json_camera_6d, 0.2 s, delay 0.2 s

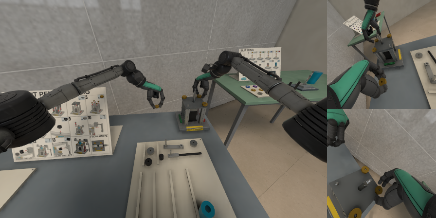R 201 -82 604, 3 82 57, -46 -49 74, 33, tips 15 22 124, 24 71 125, 6 71 125, -10 40 66, -22 39 59. L -32 -19 564, 11 89 45, -88 29 -36, 17, tips 14 -29 124, 23 -59 125, 6 -62 125, -10 -43 56, -22 -42 51. Base. Head 6 21. Camera 1208, -3 -82 -57
{"right": {"position": [0.201, -0.082, 0.604], "rotation": [-0.885, 0.283, -0.369, -0.465, -0.492, 0.736], "gripper": 0.033, "thumb": [0.015, 0.022, 0.124], "index": [0.024, 0.071, 0.125], "middle": [0.006, 0.071, 0.125], "ring": [-0.010, 0.040, 0.066], "little": [-0.022, 0.039, 0.059]}, "left": {"position": [-0.032, -0.019, 0.564], "rotation": [0.453, 0.355, -0.818, -0.885, 0.293, -0.363], "gripper": 0.017, "thumb": [0.014, -0.029, 0.124], "index": [0.023, -0.059, 0.125], "middle": [0.006, -0.062, 0.125], "ring": [-0.010, -0.043, 0.056], "little": [-0.022, -0.042, 0.051]}, "base": [0.000, 0.000, 0.000], "head": [0.107, 0.362]}

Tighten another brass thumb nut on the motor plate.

{"right": {"position": [0.201, -0.078, 0.608], "rotation": [-0.884, 0.284, -0.371, -0.466, -0.487, 0.739], "gripper": 0.021, "thumb": [0.015, 0.028, 0.124], "index": [0.024, 0.063, 0.125], "middle": [0.006, 0.064, 0.125], "ring": [-0.010, 0.041, 0.066], "little": [-0.021, 0.039, 0.059]}, "left": {"position": [-0.033, -0.019, 0.564], "rotation": [0.453, 0.355, -0.818, -0.885, 0.293, -0.363], "gripper": 0.002, "thumb": [0.015, -0.041, 0.121], "index": [0.023, -0.056, 0.124], "middle": [0.005, -0.053, 0.121], "ring": [-0.010, -0.044, 0.055], "little": [-0.021, -0.041, 0.051]}, "base": [0.000, 0.000, 0.000], "head": [0.107, 0.362]}
